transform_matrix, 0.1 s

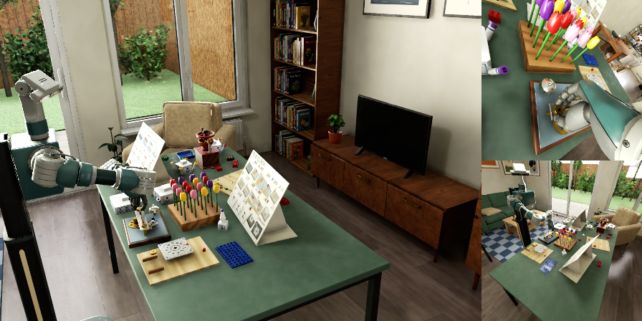R 392 87 843, -1 1 -100, 74 -67 -1, 15, tips 14 32 124, 23 63 125, 6 61 124, -10 42 57, -22 41 51. Base. Camera 90 -1713 1787, 39 84 -38, 90 -43 -4
matrix: 0.672 0.741 -0.008 0.392 0.741 -0.672 0.012 0.087 0.004 -0.014 -1.000 0.843; gripper: 0.015; thumb: 0.014 0.032 0.124; index: 0.023 0.063 0.125; middle: 0.006 0.061 0.124; ring: -0.010 0.042 0.057; little: -0.022 0.041 0.051
base: 0.000 0.000 0.000

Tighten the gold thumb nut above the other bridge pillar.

matrix: 0.569 0.822 -0.010 0.394 0.822 -0.569 0.012 0.086 0.004 -0.015 -1.000 0.842; gripper: 0.016; thumb: 0.014 0.031 0.124; middle: 0.006 0.062 0.124; ring: -0.010 0.041 0.058; little: -0.022 0.040 0.052
